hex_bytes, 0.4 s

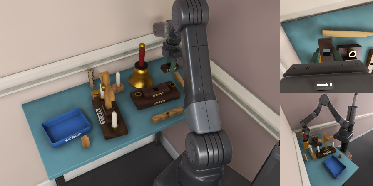R 177 889 1117, 0 100 0, 42 0 -91, 39. Camera 971, 2 70 72, 100 -3 0

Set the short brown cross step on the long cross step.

575B2F74B7FD807838B30
